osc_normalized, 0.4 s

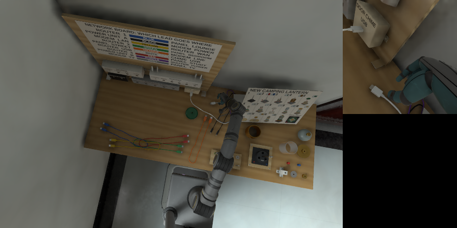R 682 -28 91, -7 17 -98, 95 31 -1, 13, tips 13 21 104, 13 58 105, 6 37 62. Base. Camera 294 230 1356, 19 2 -98, 18 -98 1

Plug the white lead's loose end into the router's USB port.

[0.000, -0.001, -0.002, 0.000, 0.000, 0.000, 0.67, 0.000, 0.000, 0.000, 0.000, 0.000, 0.000, 0.000, 0.000, 0.000, 0.000, 0.000, 0.000]
